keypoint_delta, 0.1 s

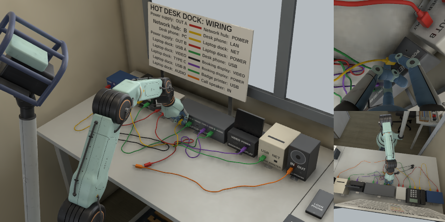R -19 1135 1510, 27 92 29, 60 -40 70, 20, tips 0 29 102, 12 0 145, -13 1 147. Base. Camera 1179, -4 58 81, 100 7 0

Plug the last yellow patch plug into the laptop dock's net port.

R498501505511493509495504486t500500501i482501492m520500491 B500500500
